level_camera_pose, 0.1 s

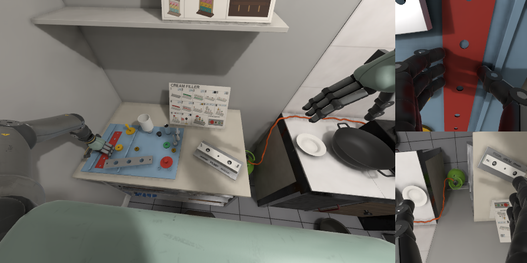R 377 248 244, 0 100 0, -99 0 10, 126, tips 0 -75 145, 23 74 147, 0 74 147, -23 74 147. L -594 762 402, 0 100 0, -100 0 7, 42, tips 0 31 145, 23 -29 147, 0 -29 147, -23 -29 147. Base. Camera 1608, 0 80 60, 100 0 0
R594562311500600500401500510126t500500500i500500500m500500500r500500500 L351691351500600500400500507042t500500500i500500500m500500500r500500500 B500500500

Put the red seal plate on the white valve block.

L351691350500600500400500508033t500494498i500503499m500503499r500503499
